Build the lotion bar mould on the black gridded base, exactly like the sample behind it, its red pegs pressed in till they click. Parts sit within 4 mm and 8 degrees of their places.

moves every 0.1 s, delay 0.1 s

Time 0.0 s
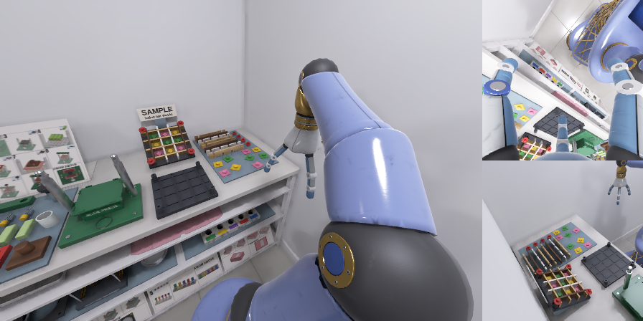C534 R538576345500600500426500433142t500418647i571541647m429541647e530541269 E458534

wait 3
Re501497498
Re502494497
R500501500e503492497
Re503492497
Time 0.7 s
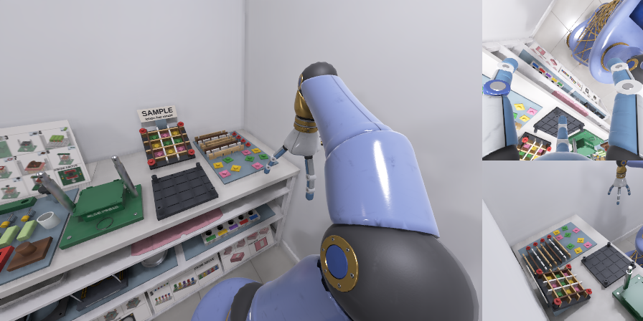C534 R538578345500600500426500433142t500418647i571541647m429541647e530541269 E458534

Re503490497
Re503489496
Re503487496
Re503486496
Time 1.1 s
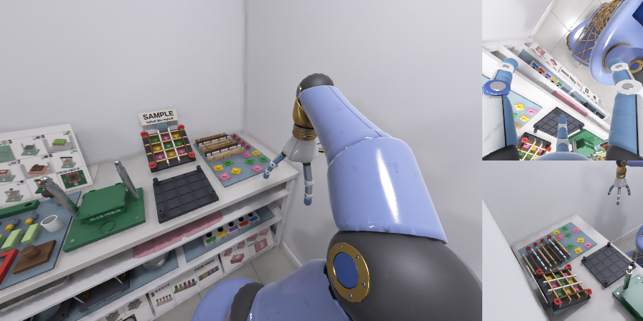C534 R538583345500600500426500433142t500418647i571541647m429541647e531542267 E458534

Re503485496
Re503483496
Re503482496
Re503481497
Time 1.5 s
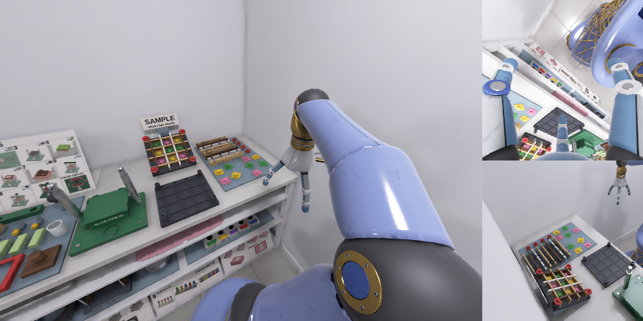C534 R538590345500600500426500433142t500418647i571541647m429541647e533542265 E458534

R500500500e503481497
Re503481497
Re502481498
Re502481498
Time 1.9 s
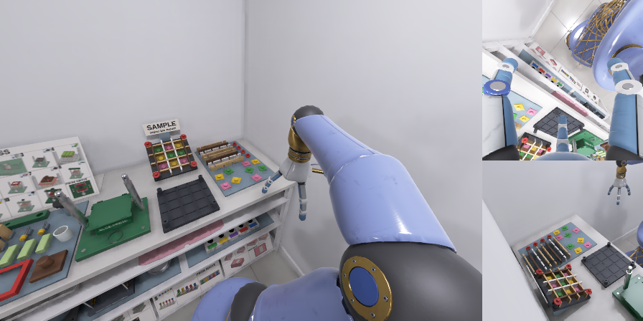C534 R538599345500600500426500433142t500418647i571541647m429541647e534542264 E458534

Re501480499
Re501480500
Re501480500
Re500480501
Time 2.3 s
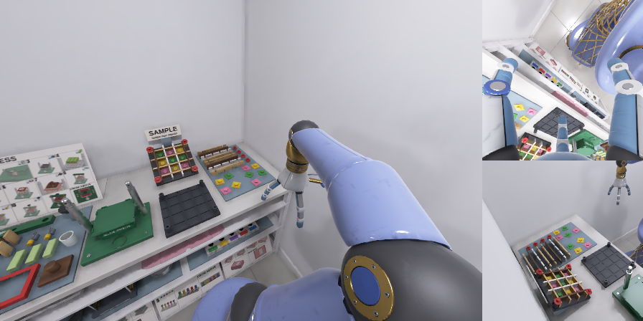C534 R538609345500600500426500433142t500418647i571541647m429541647e534544264 E458534

Re500480501
Re500480502
Re499479502
Re499479503
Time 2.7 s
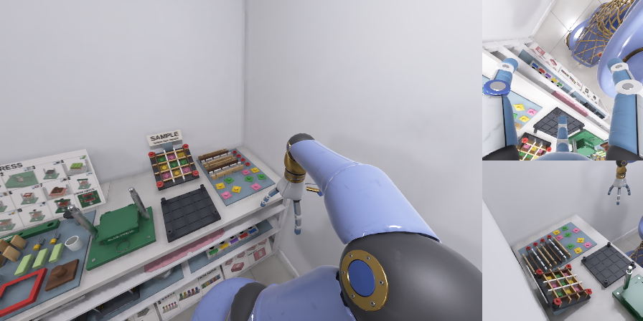C534 R538618345500600500426500433142t500418647i571541647m429541647e534543265 E458534

Re499479504
Re498479504
Re498479505
R500499500e497478506
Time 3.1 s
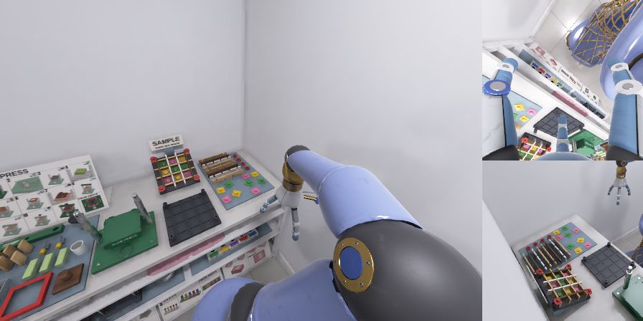C534 R538627345500600500426500433142t500418647i571541647m429541647e533543267 E458534

Re497480506
Re497484505
Re498488504
Re498490503
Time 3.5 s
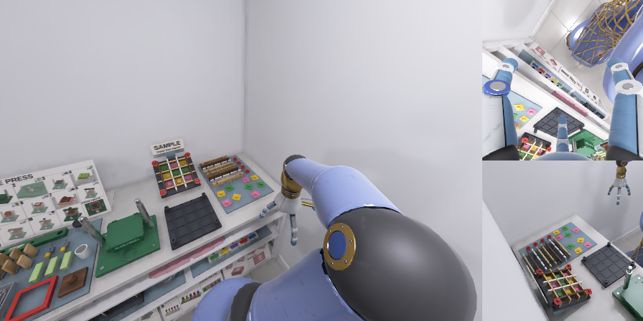C534 R538634345500600500426500433142t500418647i571541647m429541647e532542270 E458534

Re498491503
R500499500
Re500495501
hold
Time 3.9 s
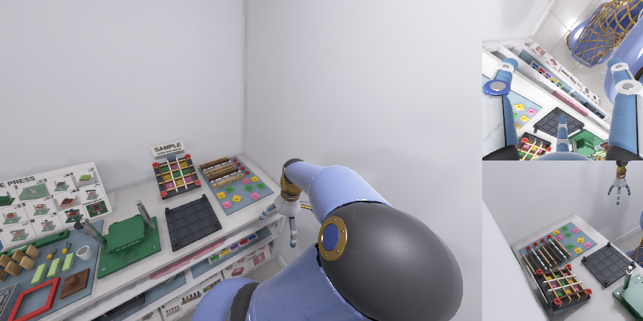C534 R538636345500600500426500433142t500418647i571541647m429541647e531541271 E458534

hold
R500499500
hold
hold
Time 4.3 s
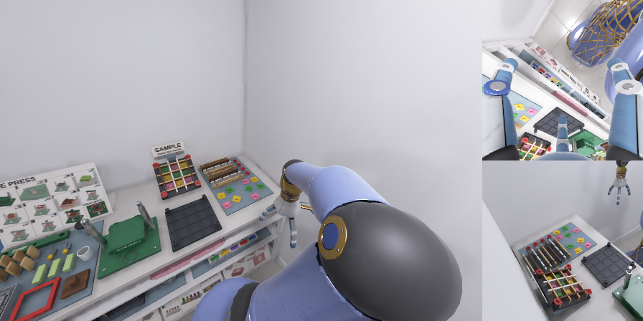C534 R538637345500600500426500433142t500418647i571541647m429541647e531541271 E458534

R495500501t500502500i498499500m502499500
R487501503t500508500i493496500m507496500
R476502505t500512500i490494500m510494500
R465504507t500511500i491495500m509495500
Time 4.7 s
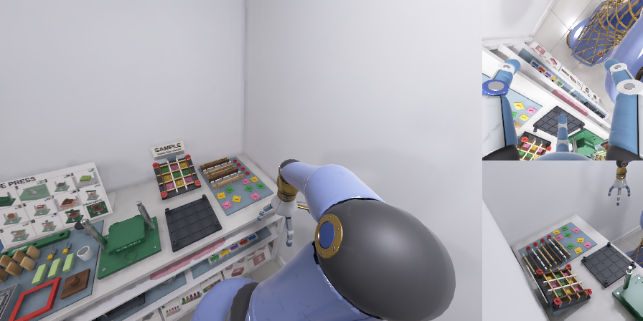C534 R534637346500600500426500433135t500424647i566538647m434538647e530540272 E458534

R456505508t500508500i491495500m509495500
R450505510t500506500i491495500m509495500
R448505510t500505500i491495500m509495500
R448505510t500505500i491495500m509495500
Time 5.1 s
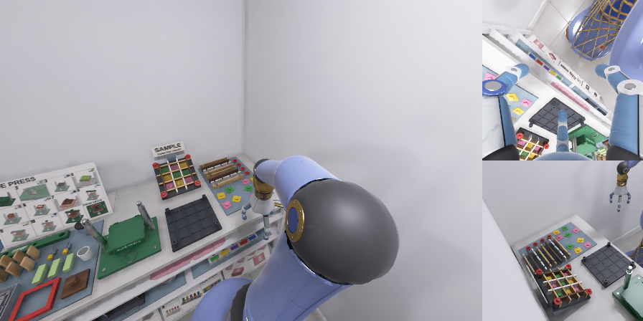C534 R515640350501600500426500433110t500435647i554531647m446531647e523539278 E458534

R448505510t500507500i491495500m509495500
R448505511t500508500i491494500m509495500
R447506510t500508500i490494500m510494500
R447506510t500508500i490494500m510494500
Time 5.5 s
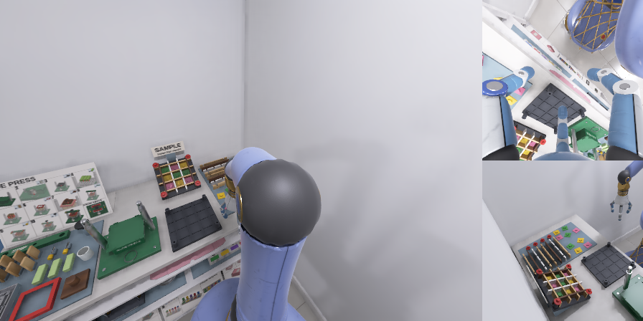C534 R495642353501600499426500433090t500443647i544526647m456526647e509537285 E458534

R448505510501500501500t500508500i489494500m510494500
R448505511t500508500i489494500m511494500
R449505510t500511499i489494499m511494499
R451505510t500512499i495497499m506496499
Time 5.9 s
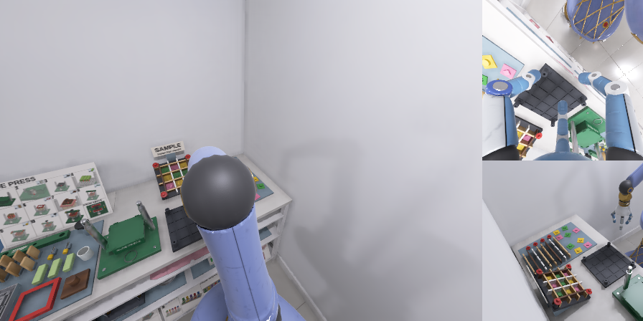C534 R469645358501600500426501433061t500454647i530517647m469518647e492539291 E458534

R457505508t500512500i495497500m505497500
R466504507t500512500i496498500m504498500
R477502505t500502500i495497499m505497499
R486501503t500513495i481489491m519489491
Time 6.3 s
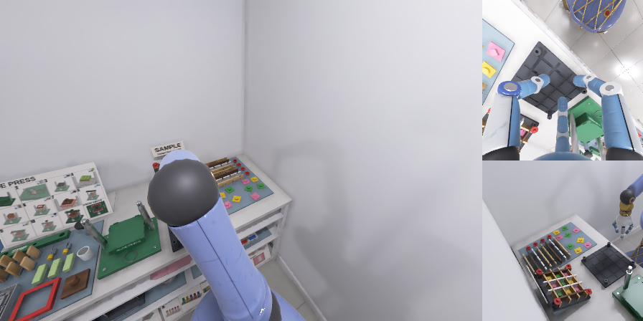C534 R453647361501600500426500433041t500470647i524514647m476514647e479544295 E458534

Rt500504500i500500501m501500500
Rt500510497i491495496m509495496
R500499500t500497502i509505504m491505504
Rt500497502
